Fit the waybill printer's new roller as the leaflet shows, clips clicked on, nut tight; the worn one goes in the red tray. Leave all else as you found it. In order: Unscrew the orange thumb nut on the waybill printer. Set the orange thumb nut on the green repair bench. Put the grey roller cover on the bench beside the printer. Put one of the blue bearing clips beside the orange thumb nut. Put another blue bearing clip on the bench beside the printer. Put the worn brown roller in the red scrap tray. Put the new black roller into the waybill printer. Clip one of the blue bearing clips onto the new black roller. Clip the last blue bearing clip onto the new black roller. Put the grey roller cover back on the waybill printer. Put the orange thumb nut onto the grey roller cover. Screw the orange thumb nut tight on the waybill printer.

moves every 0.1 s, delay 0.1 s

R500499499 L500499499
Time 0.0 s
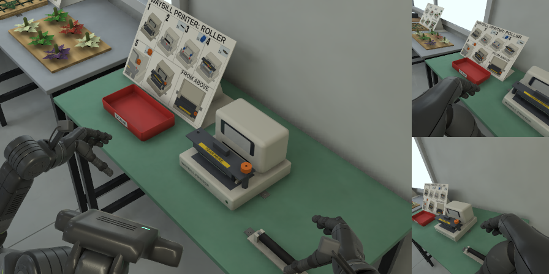C542 R548688392444567548556488582096t515488623i521606624m504606625r487607622l472604602e576721301 L443712476572568515518503402096t515512623i521394624m504394625r487393622l472396602e373744424

Rm500498500
Ri498500500m500481499r500489501l500498501
Ri496500500m500456485r500458494l502476507
Ri495500500m502445462r502437467l506446496
Rm502458456r503449447l507439468
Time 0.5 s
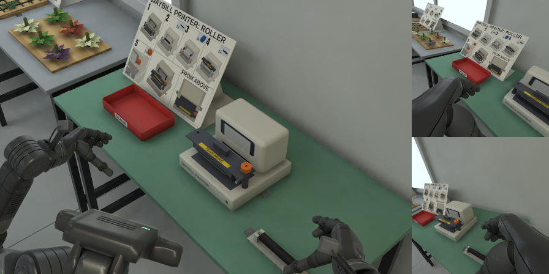C542 R548688392444568548556488582081t515488623i517606624m504562610r488563614l474578609e576721302 L443712476572568515518503402096t515512623i521394624m504394625r487393622l472396602e373744424

Ri498500500m502482468r502476456l505461455
Rr501496479l501489465
Rm500499494l500501483
Rm500500496r500500498
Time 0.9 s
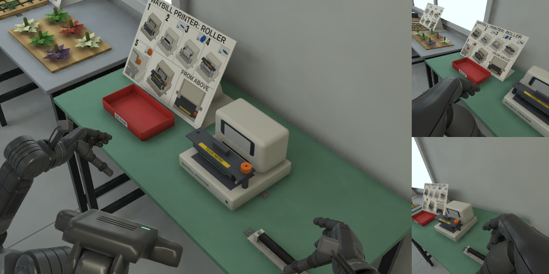C542 R548688392444568548556488582072t515488623i516605624m506544577r490539570l478539563e576721302 L443712476572568515518503402096t515512623i521394624m504394625r487393622l472396602e373744424

Rr500501496l501500497
Li501500500r500511501l500502501
Rr500500498 Li502500500m501500500r500542494l502524507
Rr500500499 Lm502500500r502564467l506554496
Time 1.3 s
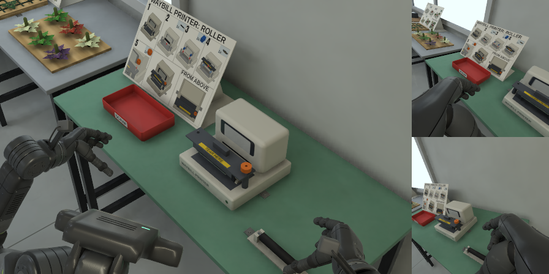C542 R548688392444568548556488582072t515488623i516605624m506544575r490540567l479539560e576721302 L443712476572568515518503402096t515512623i522395624m504394625r487409622l472402605e373744424

Li502500500r503551448l507561468
Lr502524456l505539455
Lr501504479l501511465
Ll500499483
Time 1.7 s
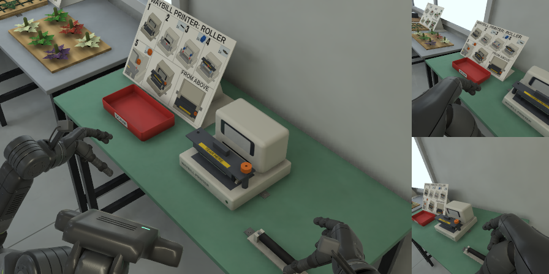C542 R548688392444568548556488582072t515488623i516605624m506544575r490540566l479539560e576721302 L443712476572568515518503402096t515512623i524395624m506394625r490460571l479462566e373744424

Lr500500498
R500497498 L500496498r500499496l501500497
R500492498e498493498 L500492498r500499496e504497503
R499485498e496486497 L500485498r500500498e506493503
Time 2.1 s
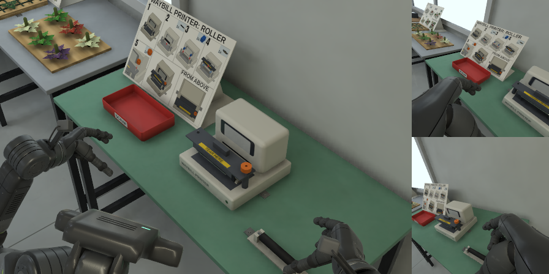C542 R548687392444568548556488582072t515488623i516605624m506544575r490540566l479539560e576720301 L443711476572568515518502402096t515512623i524395624m506394625r490460567l479461560e373744424

R499479498501500499500e493479495 L499479498501500499500r500500499e505487502
R499475497e493475495 L499475498e504481503
R500471498e494472497 L500471499e504477507
R500471499e494472498 L501470499e503475507
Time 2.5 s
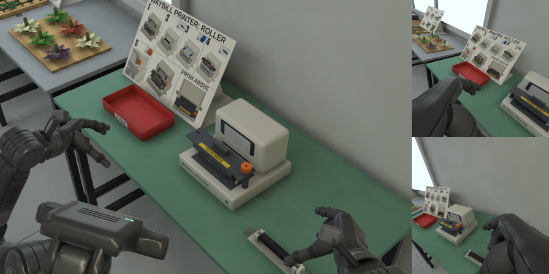C542 R547677392445568548556487582072t515488623i516605624m506544575r490540566l479539560e574710300 L443701476572567516518503402096t515512623i524395624m506394625r490460567l479461560e375737426

R501474499e494474498 L500473499e502476505
R501478499e494477496 L500477499e501479501
R501478499e494477497 L501478499e502479501
R501478499e494477497 L501477499e502479501
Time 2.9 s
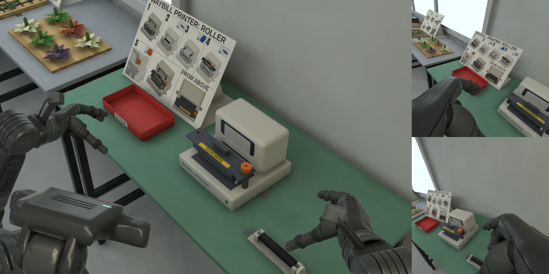C542 R547667392444568548556487582072t515488623i516605624m506544575r490540566l479539560e571700299 L443690476572567516518503402096t515512623i524395624m506394625r490460567l479461560e376728427

R502476499e494476498 L501475499e502478502
R501479499e495477497 L501478499e502479500
R501479499e495478498 L501478499e502479501
R502480499e495479498 L501479499e502480500
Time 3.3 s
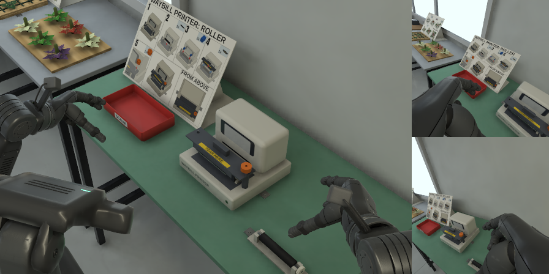C542 R547659392444568548556487582072t515488623i516605624m506544575r490540566l479539560e569691298 L443683476572567516518503402096t515512623i524395624m506394625r490460567l479461560e377719428

R502479499e496479499 L501478499e503480501
R501480499e496479499 L501479499e503481501
R501480499500500501500e497479499 L502479499500500501500e504481502
R501480500e497479499 L502479499e504481501
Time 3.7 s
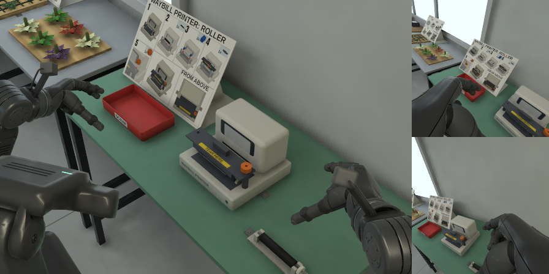C542 R547651392444568548556487582072t515488623i516605624m506544575r490540566l479539560e568683298 L443675476572568515518503402096t515512623i524395624m506394625r490460567l479461560e378712428

R502479500e497478499 L501478500e505481501
R502479499e497479500 L501479500e505482500
R501481499e497481500 L501480499e507484500
R501484499e497483499 L501484499e508487497
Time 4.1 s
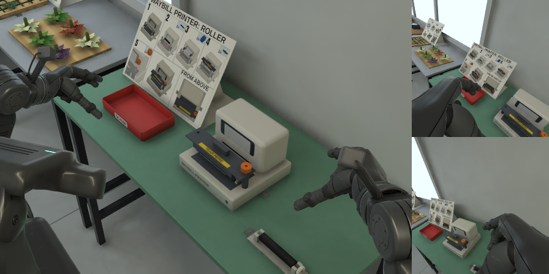C542 R547643392444567548556488582072t515488623i516605624m506544575r490540566l479539560e566674297 L443666476572568515518503402096t515512623i524395624m506394625r490460567l479461560e380704429

R501490499e498489499 L501489499e508493498
Le507498500
hold
R501499499
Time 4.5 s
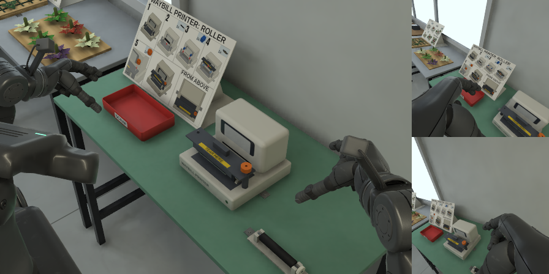C542 R548641392444567548556488582072t515488623i516605624m506544575r490540566l479539560e566672297 L443664476572568515518503402096t515512623i524395624m506394625r490460567l479461560e383703428

L500498499500500500500
hold
L501498499
B501503502
B504510506
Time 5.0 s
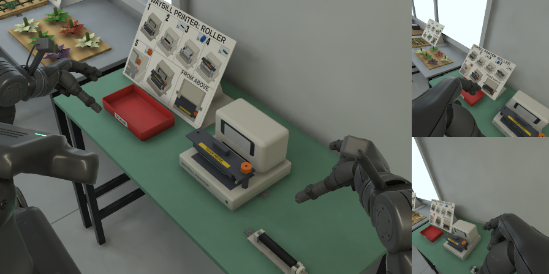C542 R548641393444567548556487582072t515488623i516605624m506544575r490540566l479539560e566672297 L443664476572568516519503402096t515512623i524395624m506394625r490460567l479461560e382703429

B507520511
R499499504499500500500 B511529517
B514538522
B516546526
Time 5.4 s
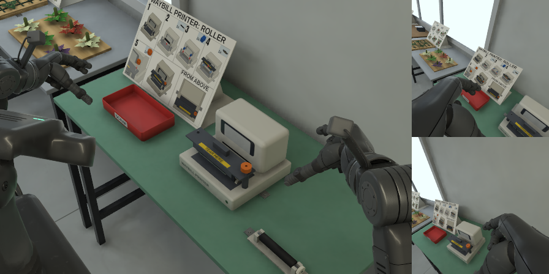C542 R541640408442567545552488585072t515488623i516605624m506544575r490540566l479539560e564671315 L433664487571568519523503403096t515512623i524395624m506394625r490460567l479461560e374703437

R500500502 B518552529
B519556532
B520560535
B521562536
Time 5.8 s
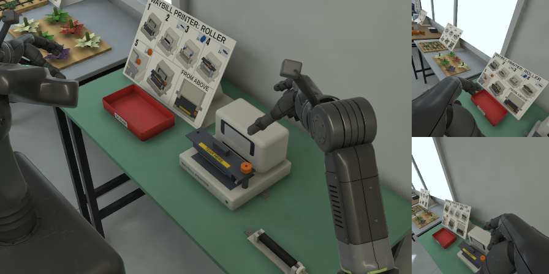C542 R526641440438567540544488589072t515488623i516605624m506544575r490540566l479539560e557671349 L411664509569568525532503405096t515512623i524395624m506394625r490460567l479461560e357703453

B521561536
B520559534
B519556532
B518552530
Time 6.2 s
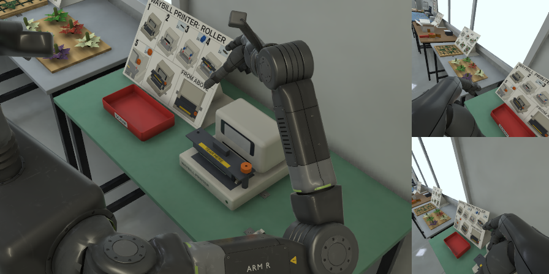C542 R505641473434568533534488593072t515488623i516605624m506544575r490540566l479539560e546671385 L384664530566568532542503409096t515512623i524395624m506394625r490460567l479461560e336703468

B516545526
B514538522
B511529517
B508520512
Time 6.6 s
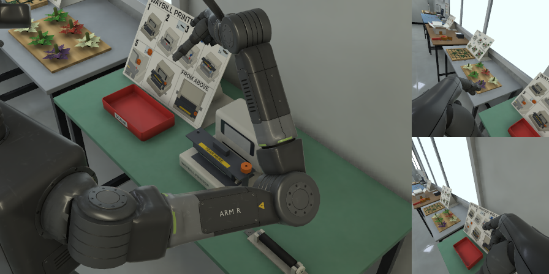C542 R490641494432568528528488595072t515488623i516605624m506544575r490540566l479539560e537672408 L365664542564568536548503412096t515512623i524395624m506394625r490460567l479461560e322703477

B504511506
hold
hold
hold
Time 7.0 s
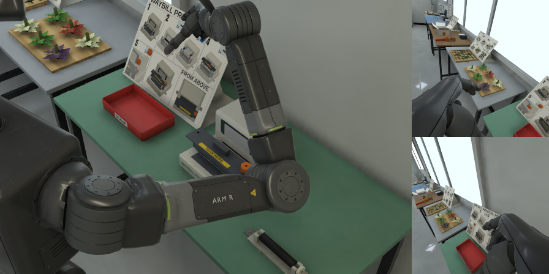C542 R488641496432567528527488596072t515488623i516605624m506544575r490540566l479539560e536672411 L363664543563568537549503413096t515512623i524395624m506394625r490460567l479461560e320703479

hold
hold
hold
hold
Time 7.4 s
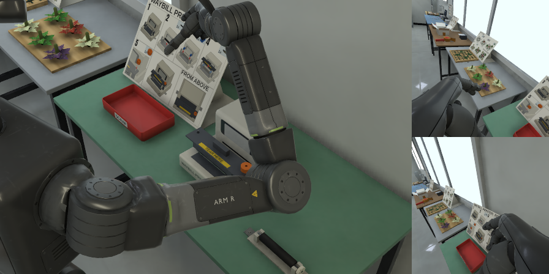C542 R488641497432568528527488596072t515488623i516605624m506544575r490540566l479539560e536671412 L362664543563568537549503413096t515512623i524395624m506394625r490460567l479461560e320703478

hold
hold
R501501499
R503507501499502499500
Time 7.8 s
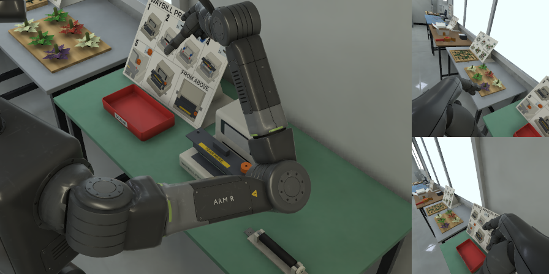C542 R488641496432567528527488596072t515488623i516605624m506544575r490540566l479539560e536671412 L363664543563568537549503413096t515512623i524395624m506394625r490460567l479461560e320703478

R509519503497506496500
R516533504494510494500e501510491
R522546504492513491500e500515489 L501499499
R528557502491517489500e500518485
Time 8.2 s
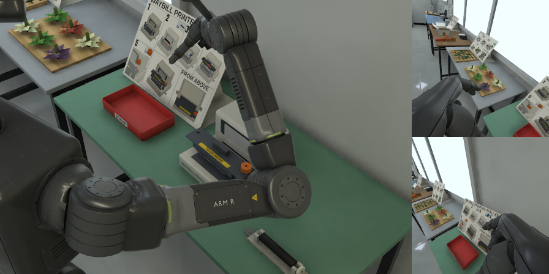C542 R493653498440574530537492592072t515488623i516605624m506544575r490540566l479539560e536675409 L362664543563568537549503413096t515512623i524395624m506394625r490460567l479461560e320703478

R532565498490520486500e501520480
R534570492490521484500e500521477
R535569486490521483500e499521475
R534566480491521482500e498521473
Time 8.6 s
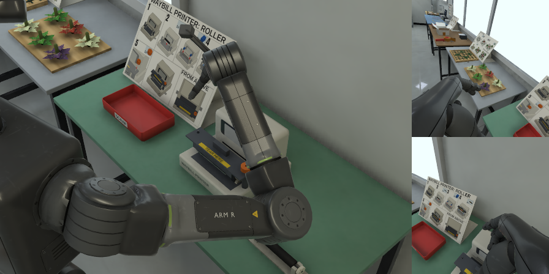C542 R507681496466588532560494580072t515488623i516606624m506544575r490540566l479539560e536683400 L362664543563568537549503413096t515512623i524395624m506394625r490460567l479461560e320703478

R531560475493520482500e498519473
R527553472495518482500e497518473
R523544471496515483500
R517534472498512485500
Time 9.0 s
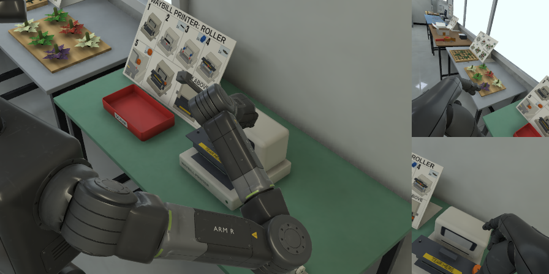C542 R521704484500595530576481562072t515488623i516606624m506544575r490540566l479539560e535691389 L362664543563568537549503413096t515512623i524395624m506394625r490460567l479461560e320703478

R513527474499510487500
R509520478500508489500
R506513484500506492500
R503508490500503495500
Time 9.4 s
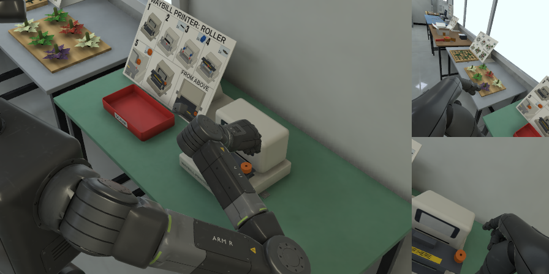C542 R524711477515594529579471554072t515488623i516605624m506544575r490540566l479539560e534694381 L362664543563568537549503413096t515512623i524395624m506394625r490460567l479461560e320703478

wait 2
R501500500
hold
R501500499500501500500
hold
